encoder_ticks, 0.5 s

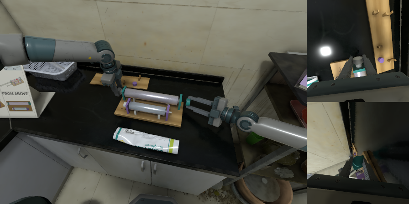R joints 51 58 -82 112 82 1 96, 618 -134 828, 55 80 -26, -50 6 -87, 39. L joints 97 42 -111 100 -97 68 -37, 664 254 832, 18 1 -98, 98 -11 18, 38. Torso joints 643. Base. Head 6 49. Camera 133 7 1365, 66 7 -75, 10 -100 0
2633,2712,1113,3317,2982,2056,3136,39,3148,2525,787,3182,939,2820,1632,38,643,0,0,2048,2113,2600

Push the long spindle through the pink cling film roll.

2633,2712,1114,3317,2982,2056,3136,0,3148,2522,788,3183,940,2822,1635,0,643,0,0,2048,2113,2600
